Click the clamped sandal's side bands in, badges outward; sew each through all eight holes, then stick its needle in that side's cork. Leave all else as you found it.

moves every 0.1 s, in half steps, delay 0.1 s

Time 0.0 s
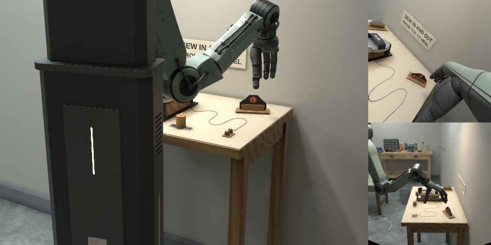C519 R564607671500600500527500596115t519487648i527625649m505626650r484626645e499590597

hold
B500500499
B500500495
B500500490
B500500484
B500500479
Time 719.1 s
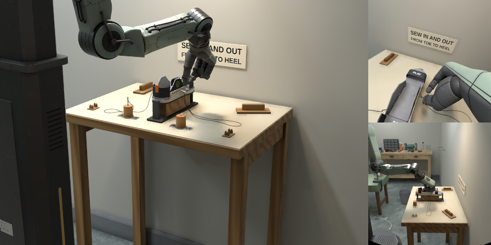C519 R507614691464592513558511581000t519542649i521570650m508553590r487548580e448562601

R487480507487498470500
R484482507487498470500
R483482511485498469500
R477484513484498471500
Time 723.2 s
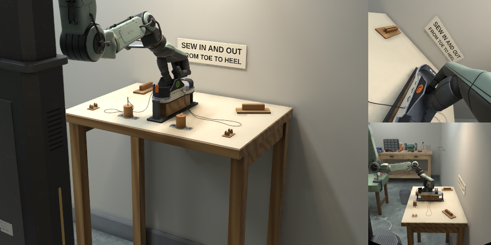C519 R496620697522597487558498581000t520544648i522569650m508553590r487548580e436564598

Ri500501500
Rt500499500i500499500m500500498r500500499
Rt500501500r500500498
Rm500500497
hold
Rr500500499
Ri500499500
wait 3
Ri500499500
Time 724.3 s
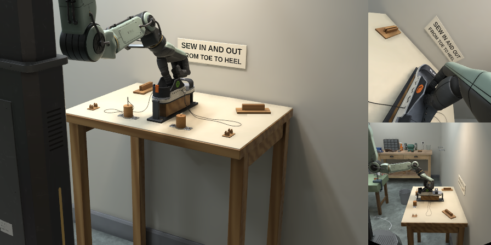C519 R495620697522597487558498581000t520544649i522567650m508553587r487548577e436564598

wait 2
Rt500502500i500498500
Rm500500499r500500499
R501502498
Rt500502499i501498499
Ri501497499
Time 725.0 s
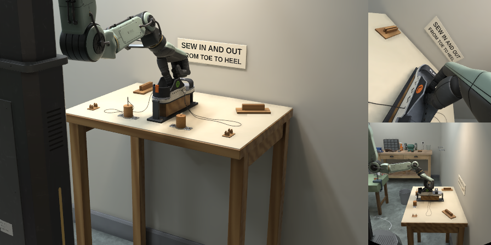C519 R496620697522597487558497581000t520546649i522566650m508553586r487548576e436564598

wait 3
Rm500500499
hold
hold
R500502500
R499500502i500498499
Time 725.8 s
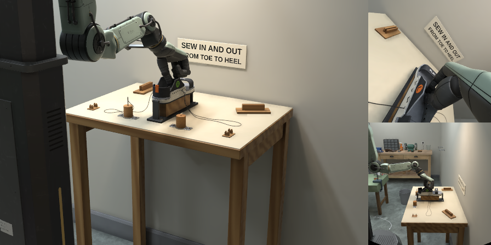C519 R496620697522597487558497581000t520546648i522566650m508553585r487548576e436564598

R496500503t500501500m500500501
R495500504
R495498504501500503500i500499500
R495498504503500504500
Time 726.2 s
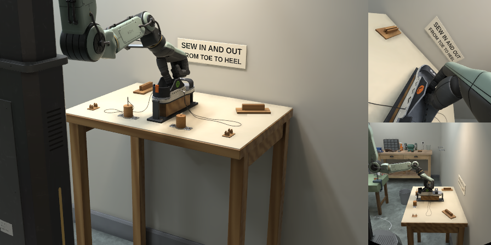C519 R495620697522597487558498581000t520546648i522566650m508553586r487548576e436564598

R495498504504500502500
R494498503504498502500
hold
hold
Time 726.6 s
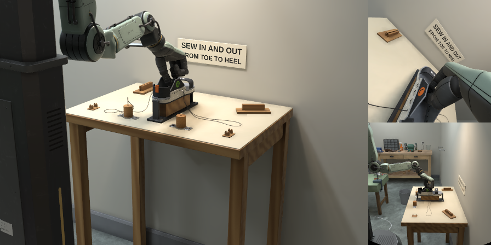C519 R494620698520597489558497582000t520546648i522566650m508553586r487548576e436564598

hold
hold
hold
hold
R496498500504498505500
